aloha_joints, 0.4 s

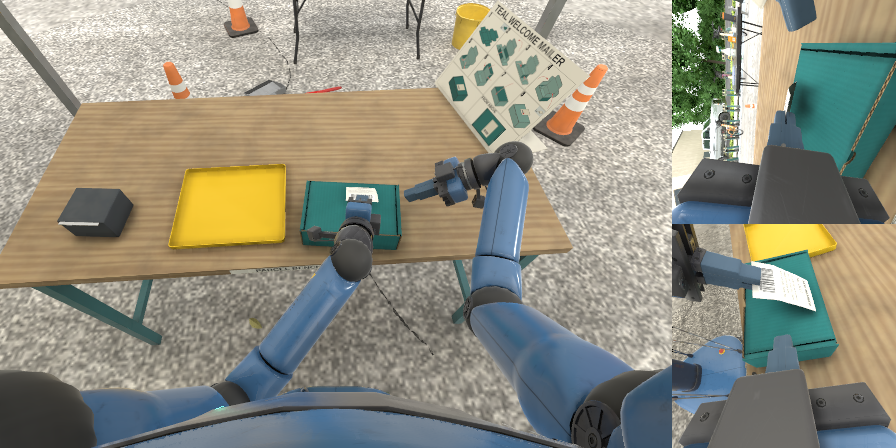R joints 16 27 80 57 -110 -83, 583 -181 936, 5 81 -59, 100 -7 0, 0. L joints -41 4 109 -34 -56 -52, 557 -62 946, 89 -16 -42, -42 3 -90, 0. Torso joints 650. Base. Head 0 57. Camera 100 0 1562, 54 0 -84, 0 -100 0
[-0.718, 0.065, 1.895, -0.600, -0.981, -0.910, 0.00, 0.287, 0.471, 1.404, 0.999, -1.924, -1.443, 0.00, 0.650, 0.000, 0.000, 0.000, -0.001, 1.002]

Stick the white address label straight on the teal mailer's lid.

[-0.728, 0.039, 1.859, -0.634, -0.935, -0.857, 0.00, 0.251, 0.476, 1.415, 0.952, -1.909, -1.426, 0.00, 0.650, 0.000, 0.000, 0.000, -0.001, 1.001]
